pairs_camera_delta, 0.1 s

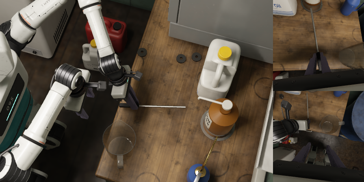R -165 48 1525, 10 34 93, -23 92 -31, 66. L -7 50 1749, 32 55 77, -15 83 -53, 15. Camera 1702, -1 -38 -93

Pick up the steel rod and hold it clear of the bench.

R: position x=+35 y=+6 z=+15 rotation rx=+2.1 ry=+4.9 rz=-8.3 grip=-18 | L: position x=+14 y=-18 z=-5 rotation rx=-2.5 ry=+9.4 rz=-1.4 grip=-15
